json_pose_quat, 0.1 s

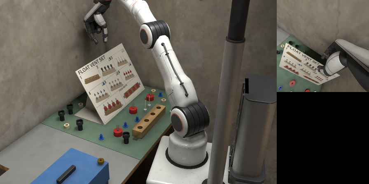R 585 -440 355, -26 7 -96, 93 -23 -27, 19, tips 21 38 177, 22 95 178, 9 62 106, -14 57 94, -30 55 84. Base. Camera -35 1051 959, 24 -84 -49, -96 -27 -1
{"arm": {"position": [0.585, -0.440, 0.355], "rotation": [0.108, -0.780, -0.611, 0.084], "gripper": 0.019, "thumb": [0.021, 0.038, 0.177], "index": [0.022, 0.095, 0.178], "middle": [0.009, 0.062, 0.106], "ring": [-0.014, 0.057, 0.094], "little": [-0.030, 0.055, 0.084]}, "base": [0.000, 0.000, 0.000]}

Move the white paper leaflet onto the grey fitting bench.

{"arm": {"position": [0.596, -0.445, 0.323], "rotation": [0.103, -0.781, -0.611, 0.082], "index": [0.021, 0.095, 0.178], "ring": [-0.014, 0.057, 0.093]}}
